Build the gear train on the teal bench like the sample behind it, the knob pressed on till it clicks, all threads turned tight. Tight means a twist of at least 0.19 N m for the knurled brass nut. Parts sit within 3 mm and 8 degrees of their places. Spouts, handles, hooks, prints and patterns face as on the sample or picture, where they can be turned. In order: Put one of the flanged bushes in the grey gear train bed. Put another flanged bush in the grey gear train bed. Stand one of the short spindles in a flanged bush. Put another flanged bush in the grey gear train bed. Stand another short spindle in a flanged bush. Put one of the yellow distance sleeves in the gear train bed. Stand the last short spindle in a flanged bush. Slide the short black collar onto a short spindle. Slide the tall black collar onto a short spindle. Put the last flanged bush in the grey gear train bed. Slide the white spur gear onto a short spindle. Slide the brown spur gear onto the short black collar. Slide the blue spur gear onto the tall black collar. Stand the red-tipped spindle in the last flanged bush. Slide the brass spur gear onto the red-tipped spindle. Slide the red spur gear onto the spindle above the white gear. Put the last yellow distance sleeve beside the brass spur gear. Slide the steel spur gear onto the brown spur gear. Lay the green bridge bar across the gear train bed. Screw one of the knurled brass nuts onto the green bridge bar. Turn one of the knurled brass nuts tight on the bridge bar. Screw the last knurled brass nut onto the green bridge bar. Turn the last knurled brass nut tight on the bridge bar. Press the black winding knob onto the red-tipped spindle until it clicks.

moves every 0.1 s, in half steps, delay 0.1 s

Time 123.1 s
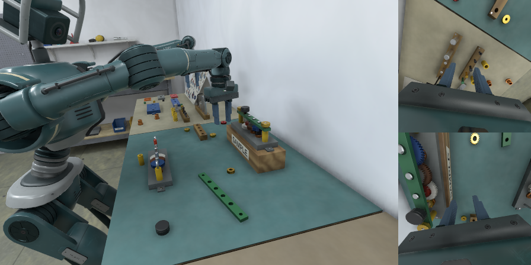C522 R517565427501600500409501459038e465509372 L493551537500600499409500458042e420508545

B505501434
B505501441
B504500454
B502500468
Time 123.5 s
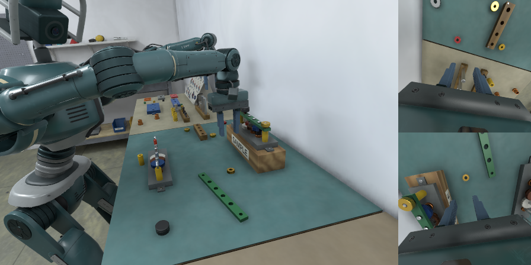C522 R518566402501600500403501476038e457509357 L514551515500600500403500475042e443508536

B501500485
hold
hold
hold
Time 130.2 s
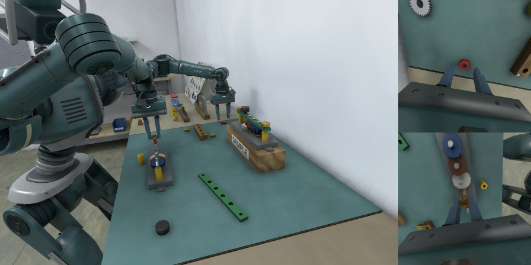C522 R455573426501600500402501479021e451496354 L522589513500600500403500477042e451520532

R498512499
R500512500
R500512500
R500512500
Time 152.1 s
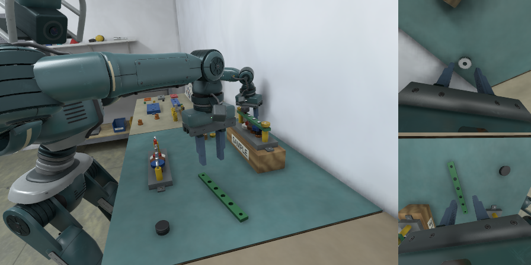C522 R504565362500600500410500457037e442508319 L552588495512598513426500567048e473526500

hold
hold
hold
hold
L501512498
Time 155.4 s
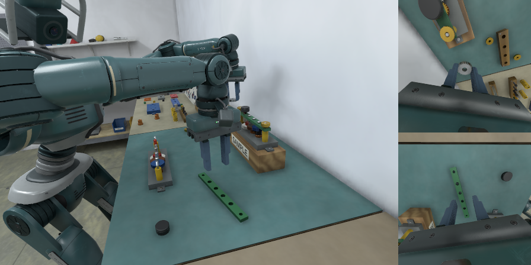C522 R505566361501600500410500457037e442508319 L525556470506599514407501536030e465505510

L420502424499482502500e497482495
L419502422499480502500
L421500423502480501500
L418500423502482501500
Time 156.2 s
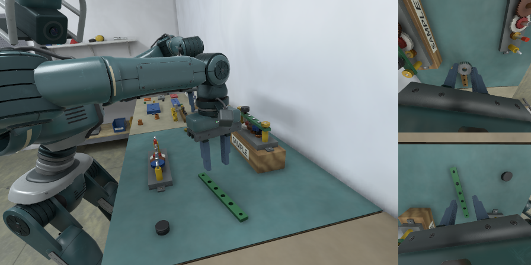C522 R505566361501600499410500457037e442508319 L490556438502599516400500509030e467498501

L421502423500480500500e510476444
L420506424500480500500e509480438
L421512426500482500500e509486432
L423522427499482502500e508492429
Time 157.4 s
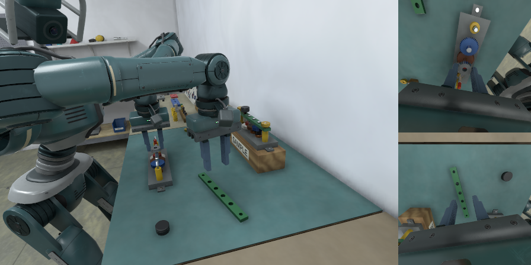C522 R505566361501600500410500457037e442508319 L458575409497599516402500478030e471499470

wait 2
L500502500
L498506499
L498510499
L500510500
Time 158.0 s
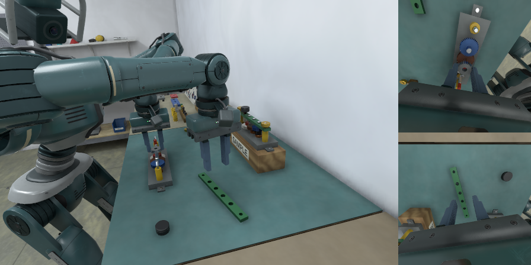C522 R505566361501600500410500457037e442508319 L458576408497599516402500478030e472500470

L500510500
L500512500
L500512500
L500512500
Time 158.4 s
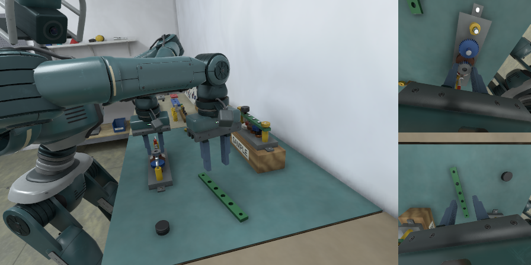C522 R505566361501600500410500457037e442508319 L458578409497599517402501478030e472501470

L500510500
L500510500
L500512500
L500512500
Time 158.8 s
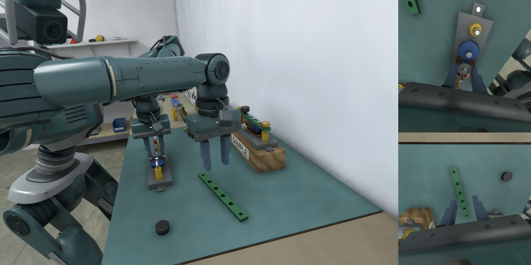C522 R505566361501600500410500457037e442508319 L458581409497599516402500478030e472502469

L500512500
L500510500
L500508500
hold
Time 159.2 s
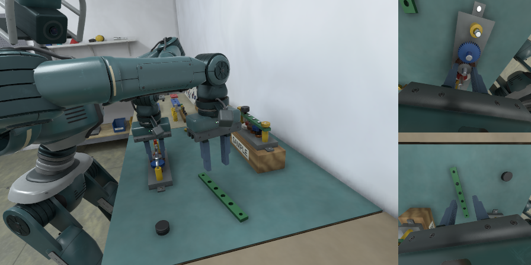C522 R505566361501600500410500457037e442508319 L458583409497599517402501478030e473503469

hold
hold
R501516508 L500500500500500500511
R502534517 L500498500
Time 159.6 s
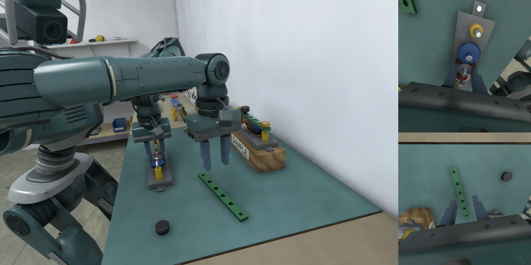C522 R505567361501600500410501457037e442509319 L458583409497599517402501478034e473504469

R503554528 L500480500
R504566537 L500456503500498500500
R503572538 L503440518498488499500e488462531
R503564531500498500500 L508438538498476496500e484458554
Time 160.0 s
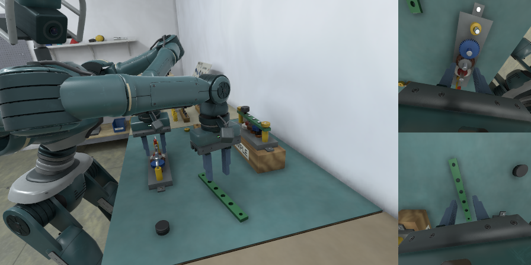C522 R506580368501600499410500457037e446515323 L458575410497599516403501475041e471499472

R502550523 L514452568497470495500e482466583
R501536511500500500500 L518472592497466495500
R501518506 L521488604497464495500
L522498606497464495500
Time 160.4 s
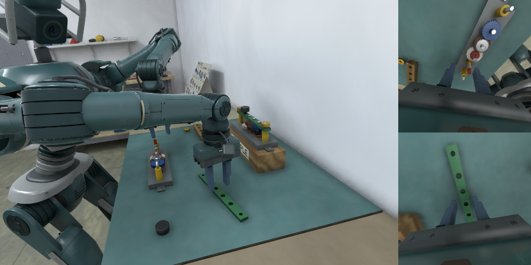C522 R506589371500600499410500456037e448519326 L462568428497599512412503452041e467494493

R500500500 L522500606497464495500
L521500607498464496500
L520500606498464496500e440518606
L521500604497464495500e431524601
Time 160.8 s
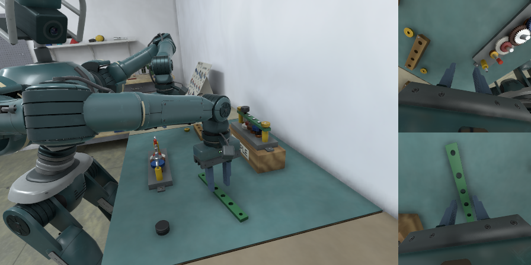C522 R506589371500600499410500456037e448519326 L467568451498600508429504430041e457498518

L521500604497464495500e427534593
L521500607498464496500e424544588
L522500606497464497500e423550576
L522504606497464497500e420554567
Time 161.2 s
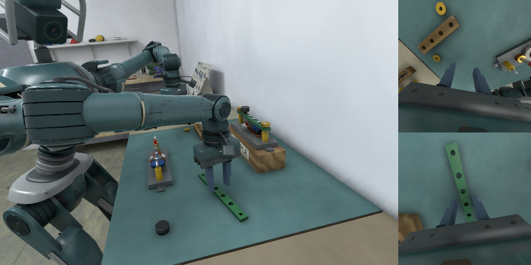C522 R506589371500600499410500456037e448519325 L472568473499600505450503413041e440507538

L522522600497464497500
L521540592497464497500
L516564569497466497500
L510580544497468497500
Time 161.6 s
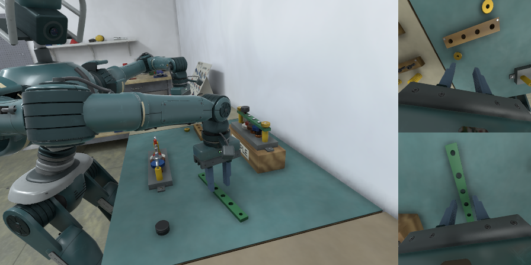C522 R506589371500600499410500456037e448519325 L476576492499600501474501403041e427519547

L505572522498476499500
L502550507500484500500
L502526501
hold
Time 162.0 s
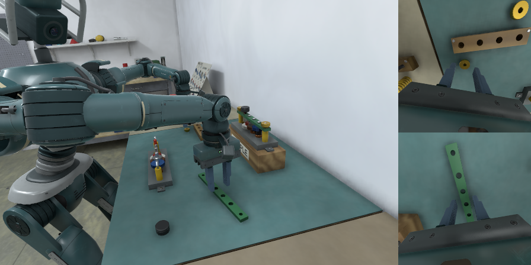C522 R506589371500600499410500456037e448519325 L477588495500600500488500401041e425523548

hold
hold
R500512500
R500524500
R500526500
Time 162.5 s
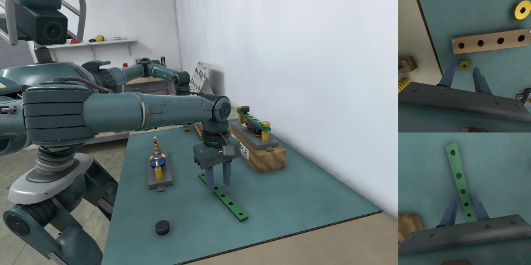C522 R506590371500600499410500456037e449520326 L477588495500600500487500401041e425523548

R500520500
R500512500
R500508500
hold
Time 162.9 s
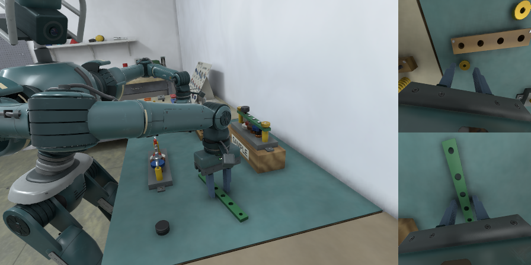C522 R506594371500600499410500456037e449522326 L477588495500600500487500401041e425523548

R500502500
R500500500500500500463
hold
R500500500
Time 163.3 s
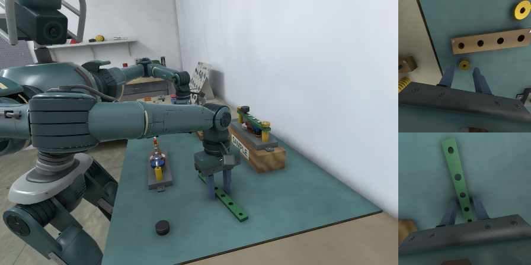C522 R506594371500600499410500456030e449522326 L477588495500600500487500401041e425523548

hold
hold
hold
R500496500
R499478502500502500500
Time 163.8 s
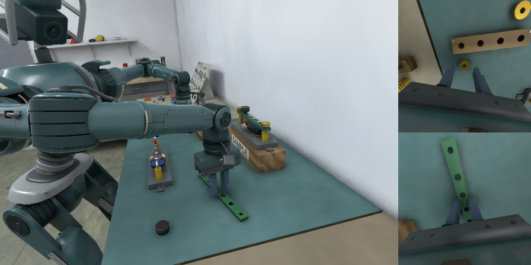C522 R506594371500600499410500456021e449522326 L477588495500600500487500401041e425523548

R495452503500504500500
R483428515500506500500e491454495
R467414528500508500500
R448420542500510500500
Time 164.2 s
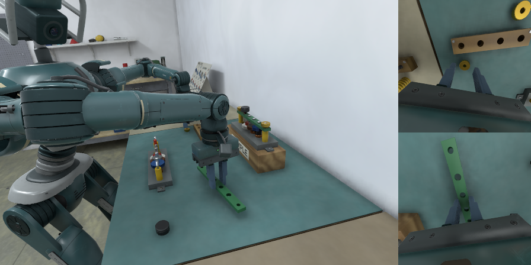C522 R504583374501600499409500459021e447513325 L477588495500600500487500401041e425522548

R433438554500510500500
R424456559500510500500
R419468565502508501500
R417482567500508503500
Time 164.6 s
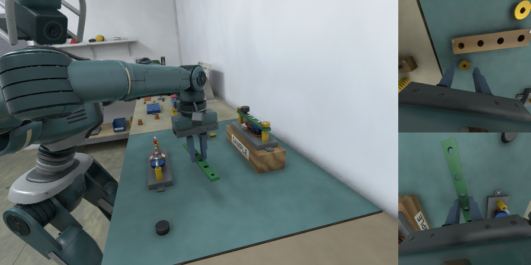C522 R489571386501600499406501466021e445506325 L477588495500600500487500401041e425522548

R416488568499510502500
R416492568500510500500e506474531
R415494567502510501500e507472536
R420498564502510501500
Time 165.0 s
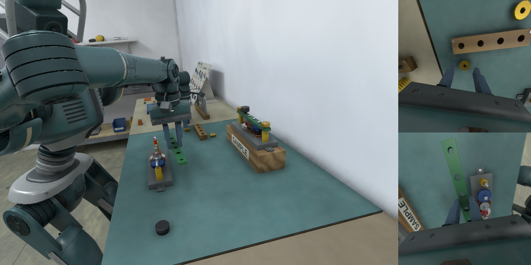C522 R472568401501600499404501473021e447501332 L477588495500600500487500401041e426522548

R428504557502508501500
R449512541500506500500
R471518523500504500500
R488512511
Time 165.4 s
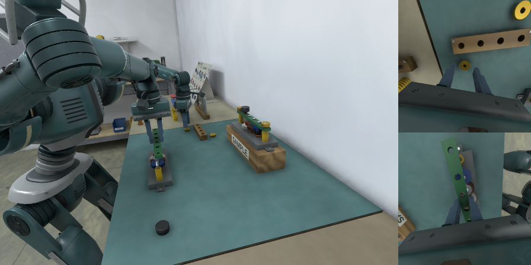C522 R459570412501600499402501478021e449499339 L477588495500600500487500401041e426522548

hold
R500500500
hold
hold
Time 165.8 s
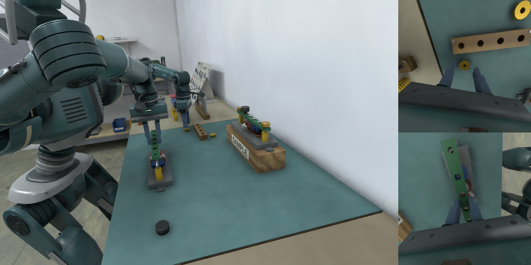C522 R458571412501600500402501479021e449499340 L477588495500600500487500401041e425522548

hold
R500502500
R500506500
R500508500
R500510500
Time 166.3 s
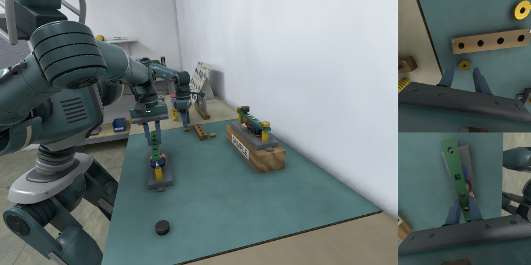C522 R458572412501600500402500479021e450500340 L477588495500600500487500401041e425522548

R500510500
R500510500
R500512500
R500512500
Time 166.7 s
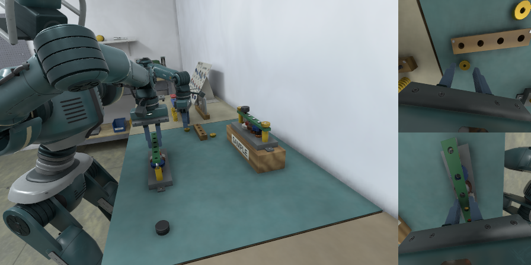C522 R458575412501600500402500478021e450501340 L477588495500600500487500401041e425522548

R500512500
R500510500
R499510502
R499510502
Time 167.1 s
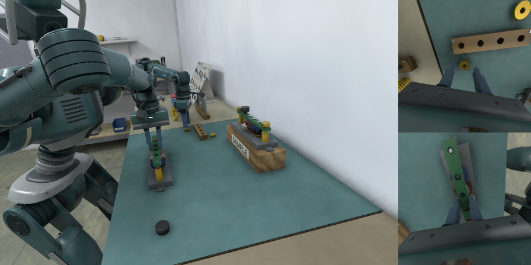C522 R458577412501600500402501478021e451502340 L477588495500600500487500401041e425522548

R500512500
R500512500
R500512500
R500508500
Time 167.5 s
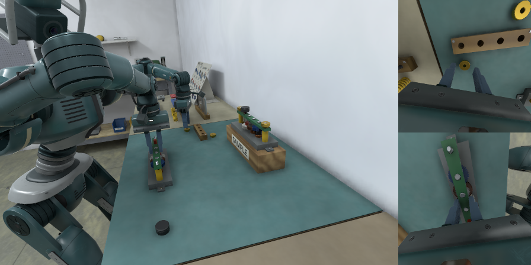C522 R458580412501600500402501478021e451504341 L477588495500600500487500401041e425522548

R500504500
hold
hold
R500502500500500500510 L500514500
L500526500
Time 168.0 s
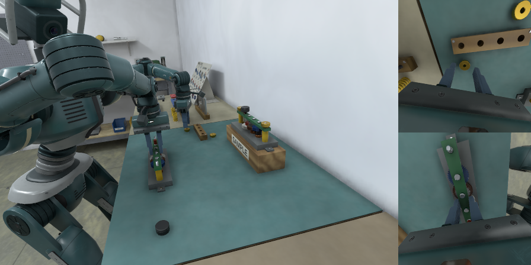C522 R458580412501600499402501478028e451504341 L477589495500600500487500401041e426522548

L500530500
L498522499
L498514499
L500510500e497512503
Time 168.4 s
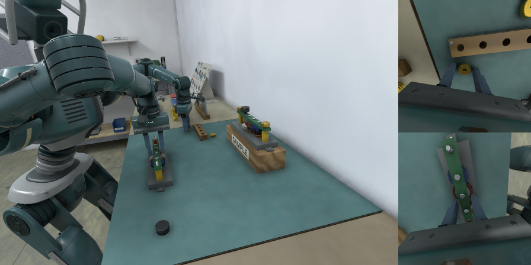C522 R458580412501600499402501478031e452504341 L477594495500600500487500401041e427523548

Re499496502 Le497510503
hold
hold
L500500500500500500460
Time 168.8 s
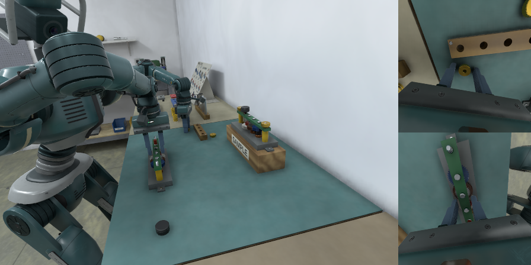C522 R458580412501600499402501478031e451503341 L477594495500600500487500401041e426524548

hold
hold
hold
hold
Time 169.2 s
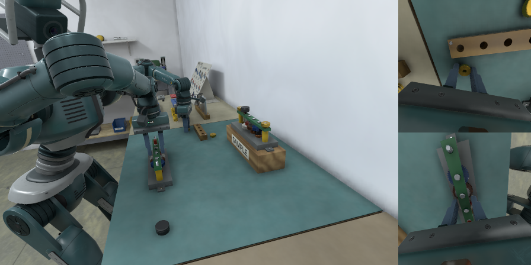C522 R458580412501600499402501478031e451503341 L477594495500600500487500401026e426524548

hold
R500496500 L498498499500498500500
R503480497 L496484492500492500500
R506464489 L492468481500486500500
R517458463 L484460459500476500500
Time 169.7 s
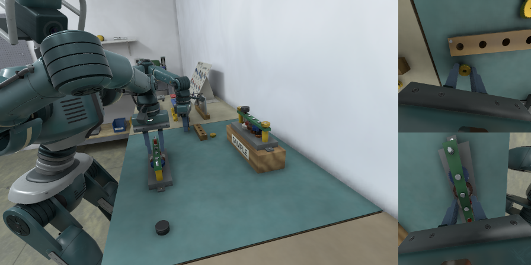C522 R458576412501600500402501478031e450502340 L476591493500600500493500400026e427524548

R531462433500500500515 L475460441500468500500
R542470410 L470462429500464500500
R545478403 L471468428500464500500
R547486401e457506426 L471472428500462500500e551466472
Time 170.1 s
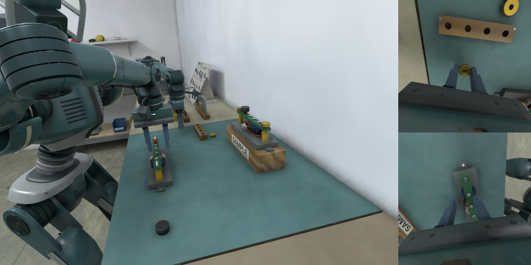C522 R466570394501600500402501478046e443501324 L470583479500600500518500402026e434519544

R547490401e456506433 L470472426500462500500e555462464
R547490401e458510440 L468472425500462500500e556462460
R549490398e460514447 L469474424499462502500e558462454
R549492398e463514454 L471474425499462502500e557460446
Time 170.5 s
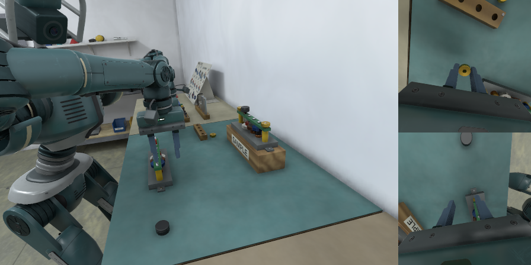C522 R476567372501600500402500478046e433504311 L463577463500600500544500410026e446511535

R548492400e466514462 L471474425499462502500e555458439
R548492400e471512469 L468476425500462500500
R548492400 L469478424498462499500
R548492400 L471482428498464499500
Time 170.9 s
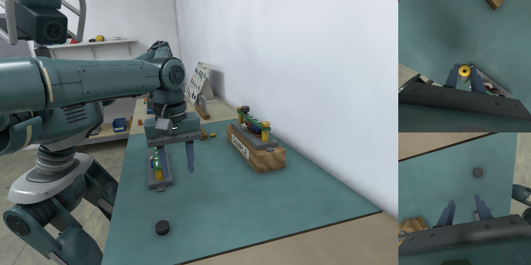C522 R485565351500600500402500479046e427506303 L456572447501600500567500426026e457502520

R548494400 L473486435499468502500
R548498403 L479498452499476502500
R545500410 L489510473499486502500
R533504434 L496510489500494500500
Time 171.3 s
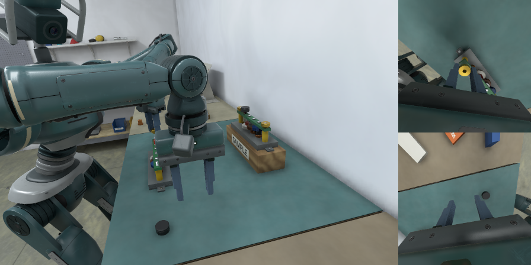C522 R495565329500600500402500479046e425509301 L452572437500600500579500439026e463498509

R521510455 L500504497
R510508478
hold
hold
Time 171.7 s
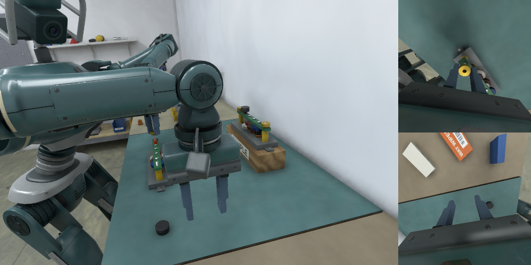C522 R497566323500600500402500478046e425511301 L452572436500600500580500439026e463498508

hold
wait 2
L500502500
L500506500
L500510500
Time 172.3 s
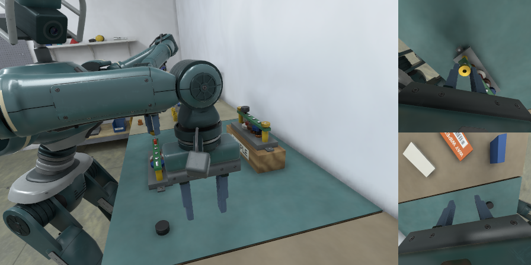C522 R497566323501600499402500478046e425511301 L452572436500600500579500439026e464498508

L500512500
L500512500
L500510500
L500510500
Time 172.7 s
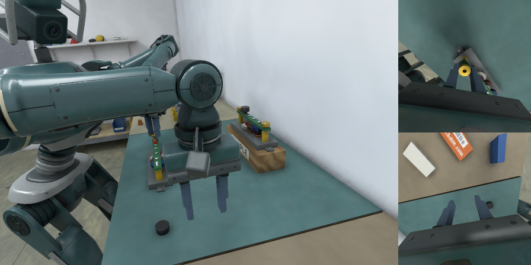C522 R497566323501600500402500478046e425511301 L452575436500600500579500439026e464500507

L500510500
L500510500
hold
hold
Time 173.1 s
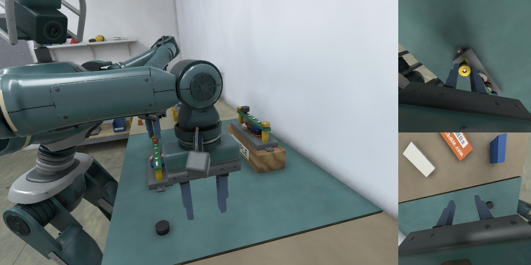C522 R497566323501600499402500478046e425511301 L452577436500600500579500439026e465500507

hold
L500502500500506500500
L500502500500546500500
L500502500500588500500e502508504
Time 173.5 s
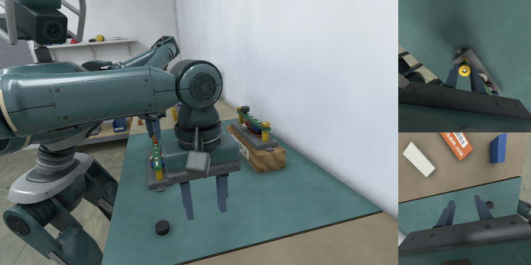C522 R497566323501600500402500478046e425511301 L452577436500600500571500429026e465501507

L500502500500610500500
L500502500500614500500
L500502500499614502500e502512504
L500502500500614500500
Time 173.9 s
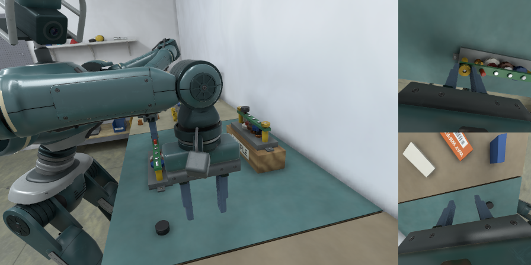C522 R497566323500600500402500479046e425511301 L452577436500600500498500400026e465503508

L500502500500614500500
L500502500500614500500
L500502500500616500500e503510503
L500502500500616500500
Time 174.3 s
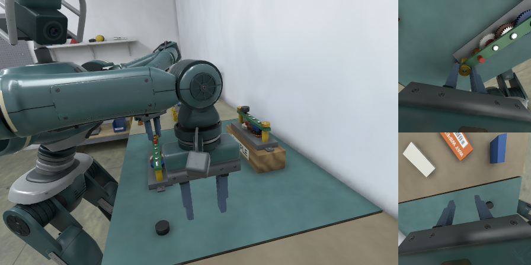C522 R497566323501600500402500478046e425511301 L452577436500600500424500435026e466506508

L500502500500614500500
L500502500500614500500
L500502500500614500500e502508501
L500502500500610500500
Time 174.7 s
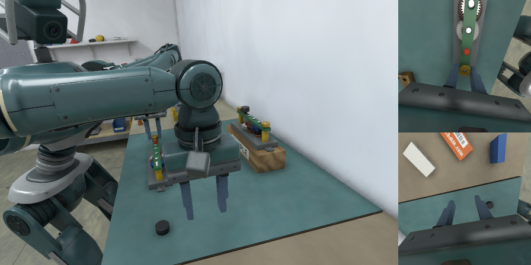C522 R497566323501600499402500478046e425511301 L452577436500600499401500512026e467509509

L500502500500582500500
L500502500500554500500
L500502500500542500500
L500502500500538500500
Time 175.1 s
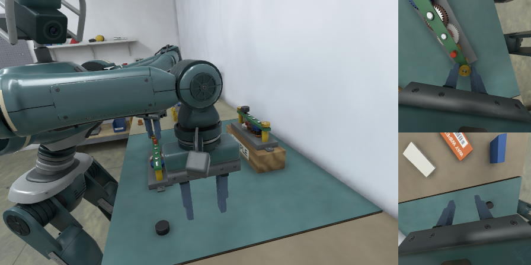C522 R497566323501600500402500478046e425511301 L452577436500600499418501557026e467510509

L500502500500536500500
L500502500500542500500
L500502500500568500500e500500497
L500502500500596500500
